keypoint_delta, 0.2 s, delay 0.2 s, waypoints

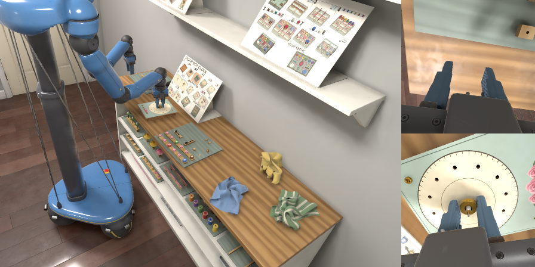R -162 1013 1558, 0 100 0, -93 0 -36, 27. L -409 957 1890, 4 100 6, 55 3 -83, 44. Base. Camera 1862, 6 61 79, 100 -10 0

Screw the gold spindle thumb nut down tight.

R500500500472499526527499473 L501500500 B500500500
